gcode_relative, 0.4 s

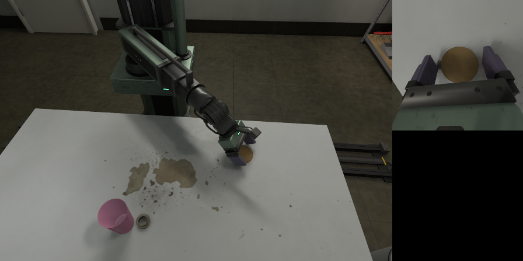R 460 455 24, 23 59 -77, 93 -36 0, 87. Camera 872 346 664, -60 -8 -79, -10 99 -3

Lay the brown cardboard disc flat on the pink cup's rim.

G91 G1 X0.0 Y0.3 Z-1.5 A-0.4 B0.2 C0.0 S78.0
